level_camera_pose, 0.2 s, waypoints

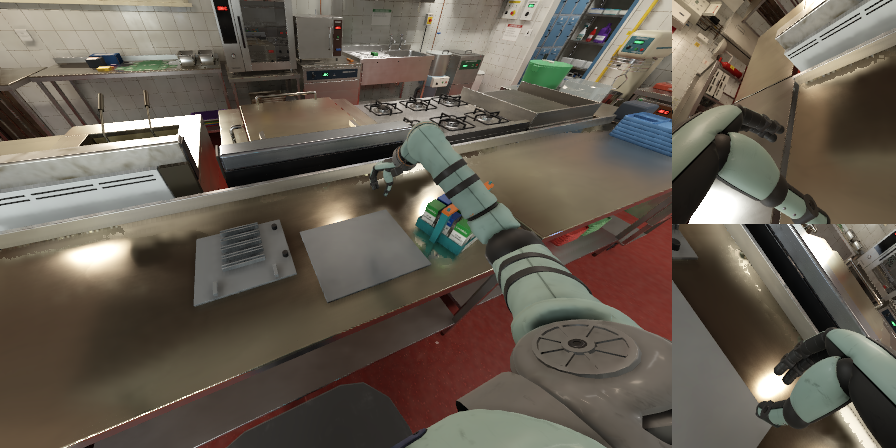R 145 399 551, 3 100 -5, -57 5 82, 30, tips 13 18 105, 18 61 105, 4 60 105. L -612 232 89, 0 100 0, 88 0 -47, 81, tips 13 10 103, 18 -89 104, 3 -90 105. Base. Head -22 41. Camera 568, 2 71 71, 100 -3 0
R536600388503600495443505582030t500500500i500500500m500500500 L347558272500600500588500453081t500500500i500500500m500500500 B500500500 E500500

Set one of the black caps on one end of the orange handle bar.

R523600387502600496443505582030 E501500
